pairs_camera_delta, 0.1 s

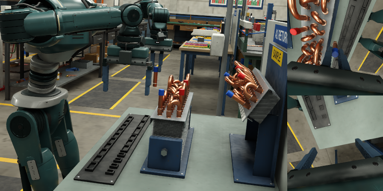R -49 -19 1180, -6 97 22, 98 9 -15, 110. L 49 -107 1644, -7 98 21, -98 -10 15, 17. Base. Camera 536, 6 -98 -21

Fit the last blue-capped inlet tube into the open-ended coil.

R: position x=+0 y=+0 z=+0 | L: position x=+26 y=-31 z=+40 rotation rx=+0.4 ry=+0.1 rz=-0.4 grip=-17 | base forward=+0 left=+0 turn_left=+0.0
